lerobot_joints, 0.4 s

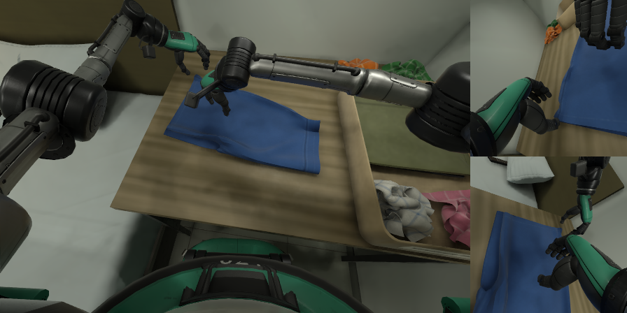R joints 85 21 -88 96 46 -63 39, 531 69 857, 11 -11 -99, 75 66 1, 49, tips 15 15 125, 21 79 126, 4 79 125, -13 80 122, -28 82 109. L joints 77 13 -29 24 76 -70 -83, 714 165 848, 19 -12 -97, -31 93 -17, 49, tips 15 -15 124, 21 -79 125, 4 -79 125, -13 -80 122, -28 -82 109. Torso joints 221. Base. Head 2 52. Camera 138 3 1253, 49 3 -87, 4 -100 -1
{"right_j1.pos": 84.6, "right_j2.pos": 21.1, "right_j3.pos": -88.2, "right_j4.pos": 96.4, "right_j5.pos": 46.4, "right_j6.pos": -62.6, "right_j7.pos": 38.8, "right_grip.pos": 52, "right_thumb_x.pos": 14.8, "right_thumb_y.pos": 14.7, "right_thumb_z.pos": 124.6, "right_index_x.pos": 21.1, "right_index_y.pos": 79.0, "right_index_z.pos": 125.6, "right_middle_x.pos": 4.0, "right_middle_y.pos": 79.3, "right_middle_z.pos": 125.5, "right_ring_x.pos": -12.6, "right_ring_y.pos": 79.6, "right_ring_z.pos": 121.7, "right_little_x.pos": -27.7, "right_little_y.pos": 81.7, "right_little_z.pos": 109.1, "left_j1.pos": 76.9, "left_j2.pos": 12.7, "left_j3.pos": -28.9, "left_j4.pos": 24.0, "left_j5.pos": 76.0, "left_j6.pos": -69.9, "left_j7.pos": -82.9, "left_grip.pos": 52, "left_thumb_x.pos": 15.2, "left_thumb_y.pos": -14.6, "left_thumb_z.pos": 124.3, "left_index_x.pos": 21.1, "left_index_y.pos": -79.0, "left_index_z.pos": 125.4, "left_middle_x.pos": 3.9, "left_middle_y.pos": -79.2, "left_middle_z.pos": 125.5, "left_ring_x.pos": -12.5, "left_ring_y.pos": -79.6, "left_ring_z.pos": 121.7, "left_little_x.pos": -27.9, "left_little_y.pos": -81.7, "left_little_z.pos": 109.5, "t1.pos": 220.6, "forward.pos": 0.0, "left.pos": 0.0, "turn_left.pos": 0.0, "pan.pos": 2.4, "tilt.pos": 51.8}

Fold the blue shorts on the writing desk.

{"right_j1.pos": 86.3, "right_j2.pos": 14.9, "right_j3.pos": -89.1, "right_j4.pos": 90.1, "right_j5.pos": 56.3, "right_j6.pos": -58.5, "right_j7.pos": 19.9, "right_grip.pos": 54, "right_thumb_x.pos": 14.7, "right_thumb_y.pos": 13.2, "right_thumb_z.pos": 124.6, "right_index_x.pos": 21.1, "right_index_y.pos": 80.5, "right_index_z.pos": 125.6, "right_middle_x.pos": 4.0, "right_middle_y.pos": 80.4, "right_middle_z.pos": 125.5, "right_ring_x.pos": -12.6, "right_ring_y.pos": 81.1, "right_ring_z.pos": 121.7, "right_little_x.pos": -27.7, "right_little_y.pos": 83.0, "right_little_z.pos": 109.1, "left_j1.pos": 81.2, "left_j2.pos": 11.0, "left_j3.pos": -30.3, "left_j4.pos": 15.6, "left_j5.pos": 78.1, "left_j6.pos": -75.4, "left_j7.pos": -94.8, "left_grip.pos": 54, "left_thumb_x.pos": 15.0, "left_thumb_y.pos": -13.7, "left_thumb_z.pos": 124.3, "left_index_x.pos": 21.1, "left_index_y.pos": -79.9, "left_index_z.pos": 125.4, "left_middle_x.pos": 3.9, "left_middle_y.pos": -79.9, "left_middle_z.pos": 125.5, "left_ring_x.pos": -12.5, "left_ring_y.pos": -80.8, "left_ring_z.pos": 121.7, "left_little_x.pos": -27.9, "left_little_y.pos": -83.0, "left_little_z.pos": 109.5, "t1.pos": 220.9, "forward.pos": 0.0, "left.pos": 0.0, "turn_left.pos": 0.0, "pan.pos": 2.4, "tilt.pos": 51.8}
